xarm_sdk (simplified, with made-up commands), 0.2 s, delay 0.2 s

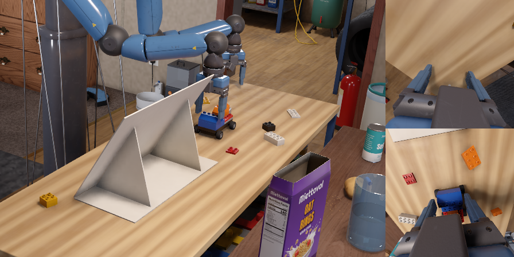R 526 114 944, 1 0 -100, -95 -30 0, 70. L 251 507 890, 0 0 -100, -57 -82 0, 85. Base. Camera 1798 -1266 1687, -64 66 -39, 69 72 7
right.set_servo_cartesian([526.4, 113.5, 943.9, -179.7, -0.3, -72.6])
right.set_gripper_position(630)
left.set_servo_cartesian([251.0, 506.7, 890.3, 179.9, 0.0, -35.1])
left.set_gripper_position(772)
base.move(0.0, 0.0, 0.0)

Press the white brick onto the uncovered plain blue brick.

right.set_servo_cartesian([514.5, 74.8, 1001.2, -178.0, 0.2, -72.1])
right.set_gripper_position(485)
left.set_servo_cartesian([330.0, 460.8, 898.5, 179.9, 0.2, -46.2])
base.move(0.1, 0.1, 0.0)
